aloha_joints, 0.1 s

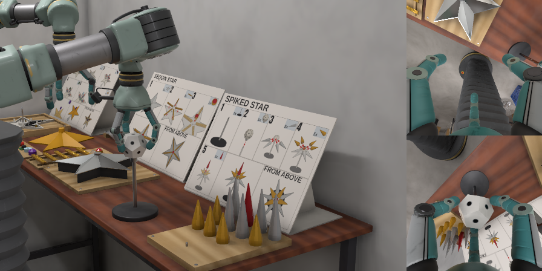R joints 105 22 -110 94 -103 90 -148, 515 -88 172, 0 0 -100, 99 16 0, 65, tips 0 -39 147, 36 21 147, -35 20 147. L joints 104 35 -92 102 -116 115 -15, 488 160 252, 0 0 -100, 71 -70 0, 113, tips 0 65 146, 56 -32 147, -56 -32 147. Torso joints 381. Base. Camera -465 -1342 595, 68 69 -25, 72 -70 0
[1.821, 0.614, -1.606, 1.781, -2.019, 2.002, -0.268, 0.80, 0.000, 0.065, 0.146, 0.056, -0.032, 0.147, -0.056, -0.032, 0.147, 1.841, 0.386, -1.914, 1.639, -1.797, 1.572, -2.587, 0.46, 0.000, -0.039, 0.147, 0.036, 0.021, 0.147, -0.035, 0.020, 0.147, 0.381, 0.000, 0.000, 0.000]

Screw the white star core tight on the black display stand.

[1.821, 0.614, -1.606, 1.781, -2.019, 2.002, -0.268, 0.80, 0.000, 0.065, 0.147, 0.056, -0.032, 0.147, -0.056, -0.032, 0.147, 1.841, 0.386, -1.914, 1.639, -1.797, 1.572, -2.587, 0.34, 0.000, -0.034, 0.146, 0.032, 0.019, 0.146, -0.033, 0.019, 0.146, 0.381, 0.000, 0.000, 0.000]
